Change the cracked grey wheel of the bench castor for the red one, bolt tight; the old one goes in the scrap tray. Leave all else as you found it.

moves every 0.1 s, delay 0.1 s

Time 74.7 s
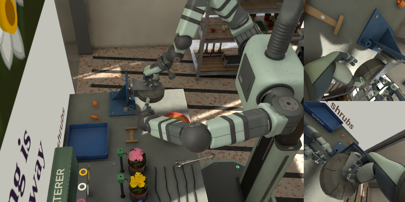C546 R504741509500600500403500523010t512523605i513556605m506537562r492534556e553633532 L501750490512496599500400496048t513491604i520431605m506431606r492466555e537687396

R501499499500554501500
R501500500499554501500
R501501500499554500500
R501500500499554500500
R502500499500554500500
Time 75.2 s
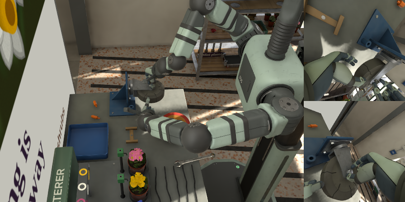C546 R504741509500600500465500594010t512523605i513556605m506537562r492534556e548640509 L501750490512496599500400496048t513491604i520431605m506431606r492466555e537687396

R502501500500554500500
R502501500499554500500e488528485
R501500500499553500500e492526485
R501499499499552500500e492525490
R501500498499553500500e491521501
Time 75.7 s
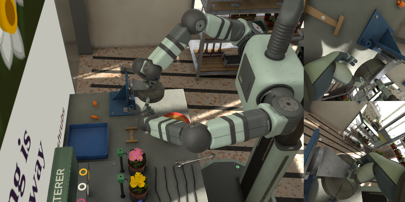C546 R504741509499600500560500580010t512523605i513556605m506537562r492534556e542654501 L501750490511496599500400496048t513491604i520431605m506431606r492466555e538687396

R501500499499548500500t500504500i500497500
R502500501499538500500t500506500i500495500e490509518
R502500501499525500500
R502500501500511500500i500499500
R501500500500503500500t501503499i501496499r500500499
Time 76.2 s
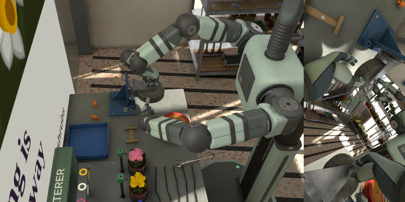C546 R504741509500600500597500523004t513528605i513553606m506537562r492534556e537661506 L501750490512496599500400496048t513491604i520431605m506431606r492466555e538687396

Rt501508497i501491497m500500498r500500498
Rt501513495i502486495m500500497r500500497
R501500500500494500500t501511496 L501500503t500498500i500501500m500501500
R501500500500484500500t501512496m500500497r500500498 L501500506
R502500500500470500500i502486495r500500498 L502499510t500499500
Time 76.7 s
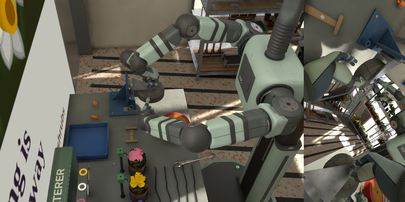C546 R504741508500600500596500528001t513530604i513551605m506537559r492534553e537662505 L501750491512496599500400496047t513490604i520431606m506431606r492466555e537687396

R502499501501457501500m500500497r500500498 L502499512
R501499501501448501500r500500498 L503499514
R501500501501445500500 L503499514
R501500501501445500500m500500498r500500498e516474498 L503500513
R500500501501445500500e511476511 L502500511
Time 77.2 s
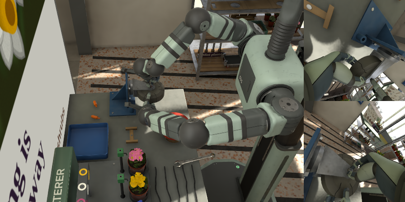C546 R505741508500600500550500587001t513530604i513551605m506537556r492534550e545651498 L502749497512496599500400496046t513490604i520432606m506432606r492466555e536688401

R500500502501445500500 L501500508
R499500502501445500500m500501498r500501499
R499500501500445501500 L501500501
R499500501500445501500i502489496e512478522
R499500501500445500500
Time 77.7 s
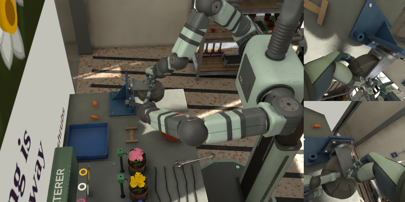C546 R505741509500600500443500582002t512529604i513550605m506538553r492534548e553638504 L502749500512496599500400496046t513490604i520432606m506432606r492466555e536688403

R499500501501445500500r500501499
R499500501501446500500e504488544
R499501501500451500500e503493547
R499501501500454501500
R499501501500455500500
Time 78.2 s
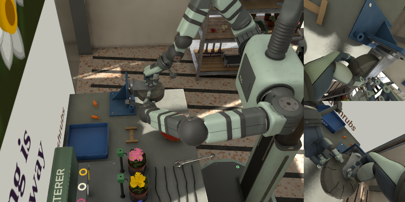C546 R505740509500600500400500500002t513529604i513550605m506538553r492535547e556630524 L502749500512496599500400496046t513490604i520432606m506432606r492466555e536688403

R499501501500455500500
R499501500500453500500
R499502500501449500500
R500502500501445500500
R500501500501444500500
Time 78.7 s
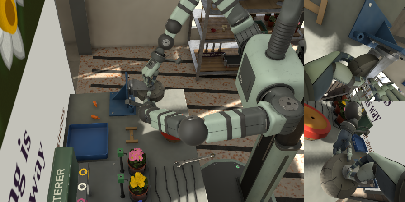C546 R504740508499600500436500423002t513529604i513550605m506538553r492535547e556636550 L502749500512496599500400496046t513490604i520432606m506432606r492466555e536688403

R500501500501444499500
R500501500501444499500
R501501500501443499500 Lt500497500i500503500m500504500
R501501500501443500500 Lt500493500i500507500m500507500
R501501500501444499500 Lt500490500i500509500m500510500
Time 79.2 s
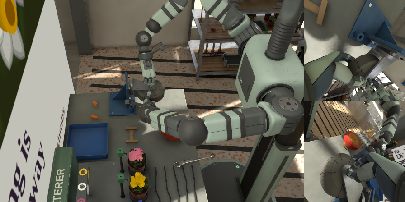C546 R504740508499600499522500403002t514529604i513550605m506538553r492535547e546645547 L502749500511496599500400496044t513489604i520432606m506433606r492466555e536688403

R501501500502445499500 Lt500489500i500506500m500506500
R501501500502444500500 Lt500501500i500506500
R501500500502444500500 Lt500496499i500503499m500503498
R501500500501445500500 Lt501490498i499505499m500506498r500500498
R501500501501445500500 Lt501484496i499506498m499507497
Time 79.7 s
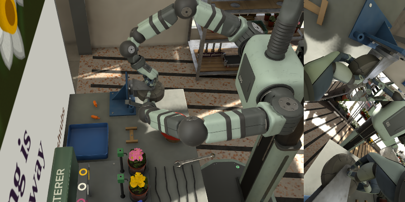C546 R504740508499600500598501479002t513530604i513551605m506538553r492536547e537655528 L502749500512496599500400496032t513484605i520440606m506440605r492466555e536688403

R501499500501450500500 Lr500500498
R501499500502460500500 Lt501485497i499508499m499508498r500500498
R501499500501474500500 Lr500500498
R501500500500489500500 Li499508498r500500498
hold
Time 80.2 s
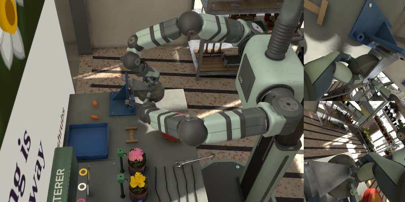C546 R504740508500600500587500549001t512530604i513551605m506538553r492536547e539658504 L502749500512496599500400496031t513483604i520440606m505440605r492466551e536688403

R501501501500500500500 Lr500500498
hold
R501499500
R501498500 Lr500499498
R501495501
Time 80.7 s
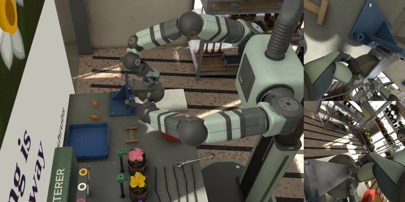C546 R504740508500600500587500549001t512530604i513551605m506538553r492536547e539658503 L502749500512496599500400496030t512483604i520440605m505440605r492466549e536688403

R501491501
R501486500
R502482500 Lm500508498r500499499
R502480500
R502478500
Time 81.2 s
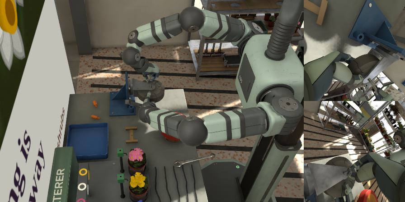C546 R504734508500600500587500549001t512530604i513551605m506538553r492535547e540654505 L502749500512496599500400496030t512483604i520440605m505440605r492465547e536688403

R502480501
R502484500
R501490500
R501496500
R501499500 L501500500
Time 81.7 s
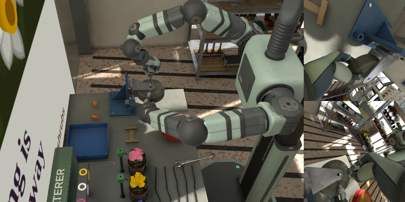C546 R504725508500600500587500549001t512530604i513551605m506538553r492536547e542649509 L502749500512496599500400496030t512483604i520440605m505440606r492464547e536688403

hold
hold
L500500493t501480495i499510498m500510497
L499500486t503467487i498517495m500517493r500500501
L498500478t506456478i497523492m499523489
Rt503512496i502487496r500501500 L498500472
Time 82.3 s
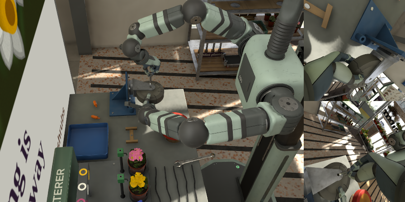C546 R504725509500600500587500549001t512530604i513551605m506538553r492535547e542649509 L502749496512496599500400496029t512482604i520440605m506440605r492464547e536688401

L498500470t506456477i498524491m499524488
L497500471i499525491m501524489r500500499
L495498472499499500500t506459480i499523492m500523490
L493496473499496499500t505462483i499521493m498521491
L488492477497491498500t504465485i499520494m498520492
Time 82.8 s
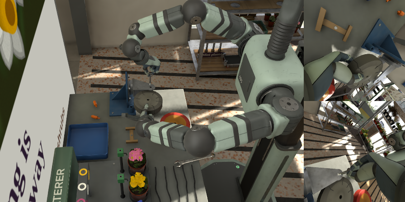C546 R504725508500600500587500549001t513530604i513551605m506538553r492536547e542649509 L499749481510497599500400497029t512481604i519440605m504440606r492464547e539686392

L482487481494486497500t503467486i499519494m501519492
L479485484493484496500t503468488i498518495m500518493
L480485484493483496500t503470489i498517495m500517493
L479485483494483497500
L479485483494483497500t503471490i498516496m499516494
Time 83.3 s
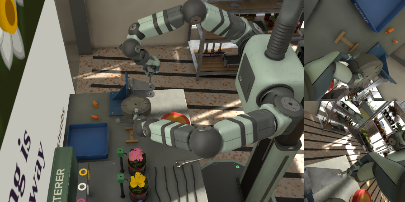C546 R504725508500600500587500549001t513530604i513551605m506538553r492536547e542649509 L488743470483508598492401507029t512482604i520440605m506440606r492464547e542679386

L479487484493483496500t503472490
L478488485493483496500
L478491486493483496500
L478493486494483497500t503473491
L477495486494483497500
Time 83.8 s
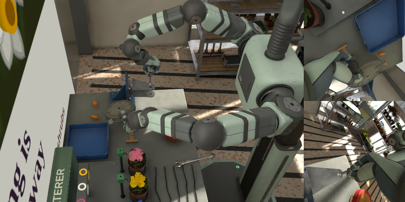C546 R504725508500600500587500549001t513530604i513551605m506538553r492536547e542649509 L475739461455523586481403516029t512482604i521440606m506440606r492464547e543671387

L476497487493483497500
L475499488493483496500
L475501488493483496500
L475503488493483497500t503472490
L474504489493482497500
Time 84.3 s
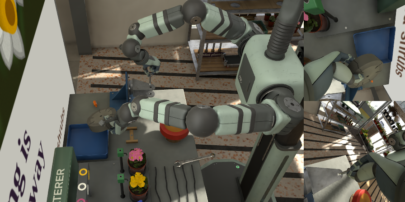C546 R504725508500600500587500549001t513530604i513551605m506538553r492536547e542649509 L461739454434537565468408520029t513482604i521440606m506440606r492464547e540669397

L474504489493483497500
L475504489493484497500t503470489m499517493
L480503491494486497500
L485501494496489498500
L492499496498494500500
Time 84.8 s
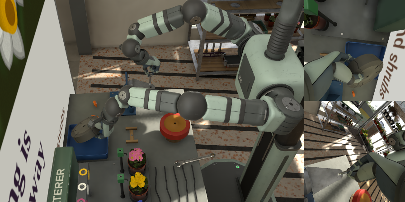C546 R504725508500600500587500549001t513530604i513551605m506538553r492536547e542649509 L447742447422549539455413521029t513482604i521440606m507440606r492464547e535674416

hold
hold
hold
hold
hold
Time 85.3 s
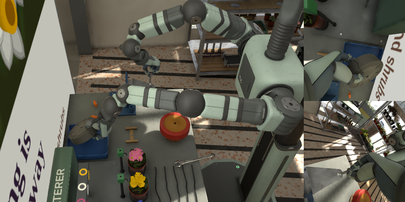C546 R504725508500600500587500549001t513530604i513551605m506538553r492536547e542649509 L446742446421550535455413520029t513482604i521440606m507440606r492464547e535676421

L501504500
L502510500
L502514500t504470489
L502514500
L501513500
L501513500t503477493i498513497m498513496
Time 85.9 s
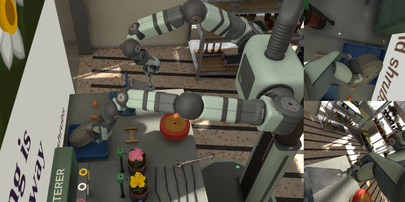C546 R504725508500600500587500549001t513530604i513551605m506538553r492536547e542649509 L445748447421550535455413520029t513482604i521440606m507440605r492464547e534679421

L502508500t501492499i499504499m499504499
L502502500t499500500i500499500m501500500
Lt499500500m501499500
Lt500501500
Li500500499m500500499
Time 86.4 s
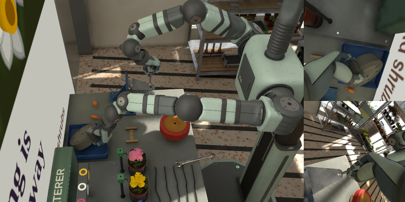C546 R504725508500600500587500549001t513530604i513551605m506538553r492536547e542649509 L445752447421549535455413520033t513483605i521438606m507438606r492464547e534682422

Lt500503499i500498499m500498499
Lt500506499i500495499m500495499r500501502
Lt500506500i499493500m499493499r500502505
Li499495500m498495499r500502506
Lt500501500i499498500r500501505
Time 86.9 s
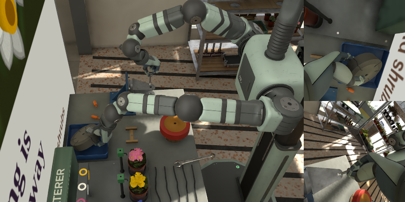C546 R504725508500600500587500549001t513530604i513551605m506538553r492536547e542649509 L445752447420549535455413520045t513488604i521431605m507430605r492465549e534682421

Lr500500504
Lt500499500i499502500m499503500
Li499503500
Li500504500m500504500
Li500504500m500504500
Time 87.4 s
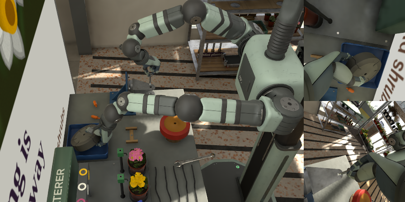C546 R504725508500600500587500549001t513530604i513551605m506538553r492536547e542649509 L445752447420549535455413520049t513489604i519428605m505428605r492466555e534682421

L503499499t500502500i500502500m500502500
Rt501511496i502486495 L506497497i500501501
L511493495
L516490493
L520485493501501501500i500502500m501502500
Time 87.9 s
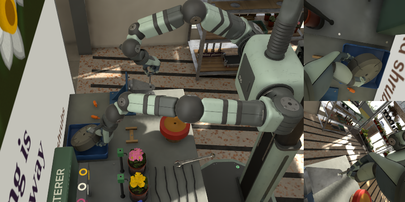C546 R504725508500600500587500549002t513530604i513550605m506538553r492536547e542649509 L447751446420549536455413520050t513491604i519429606m505429605r492466555e534679417

L524476496503505502500
L528468499505510503500
L533465501506514504500
L538468501507516505500
L544478500507516506500
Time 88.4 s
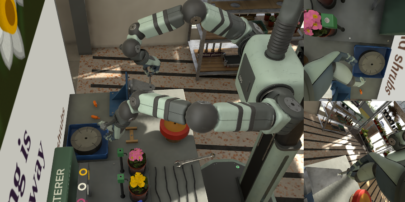C546 R504725508500600500587500549002t513529604i513550605m506538553r492536547e542649509 L459739444423544546461410520048t513491604i519430606m506430605r492466555e541666397

L549488498508516505500
L552496496508516505500e530508451
L554501496507516505500
L554503496507516505500
L554502496508516505500
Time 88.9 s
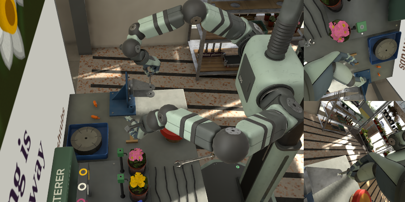C546 R504725508500600500587500549002t513529604i513550605m506538553r492536547e542649509 L486730444437527573478404516048t513491604i519430606m506430605r492466555e556665371

L553502496508516505500
L552504496507516505500
L551509496507516506500
R501500501 L547518496508517506500
L541530496508517505500
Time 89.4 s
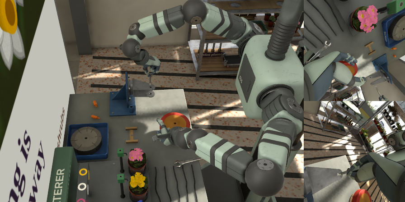C546 R504725508500600500587500549002t513529604i513550605m506538553r492536547e542649509 L515731442459510591491401507048t513491604i519430606m506430605r492466555e576674354

L533538496507515505500
L526542497506513504500
L518539498504509503500
L510530499501505502500
L504519500
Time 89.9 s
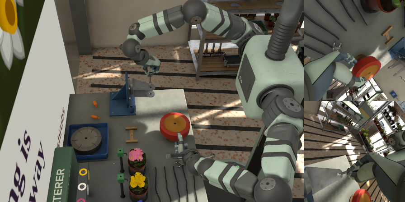C546 R504725508500600500587500549002t513529604i513550605m506538553r492536547e542649509 L532749440483496598500400496048t513491604i519430606m506430605r492466555e581685350

L501510501
hold
L500501500
hold
hold
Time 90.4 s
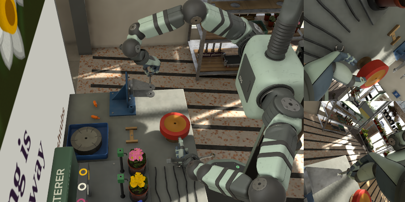C546 R504725508500600500587500549002t513529604i513550605m506538553r492536547e542649509 L532755440484496599501400496048t513491604i519430606m506430605r492466555e578687351

L500500507t500499500m500501500
L498499513t500498500
L497499517t500491499i500503499m500504499r500500499
L497499519t500499500i500502499m500501500r500500501e486505507
L497499519r500500501e486504508
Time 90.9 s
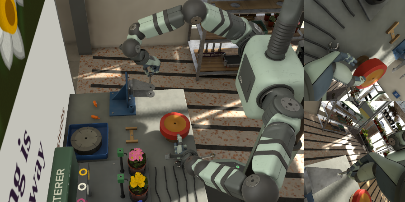C546 R504725508500600500587500549002t513529604i513550605m506538553r492536547e542649509 L531755444484496599501400496044t513488604i519431606m506432605r492466555e574687353

L498499516
L499499513
L500500510
L500499506
hold
